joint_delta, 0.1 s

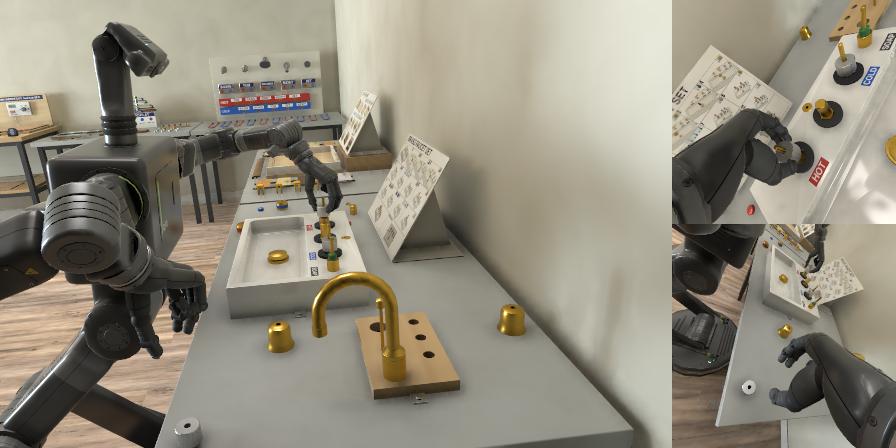R joints 103 125 -78 124 131 -91 -62, 177 -422 178, 1 1 -100, 39 92 1, 42, tips 15 18 124, 24 76 125, 6 76 125, -10 40 66, -22 39 60. L joints 82 74 -69 125 79 -64 22, 429 249 131, 0 0 -100, -86 50 0, 27, tips 15 -25 124, 24 -66 125, 7 -68 125, -11 -43 56, -22 -42 51. Torso joints 240. Base. Camera 367 -1003 519, 7 94 -33, 99 -10 -6

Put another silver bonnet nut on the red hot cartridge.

R500500500500500500500499t500500500i500499500m500500500r500500500l500500500 L494502497501493507501485t502472491i498512496m499514495r500500500l501501500 B500500500
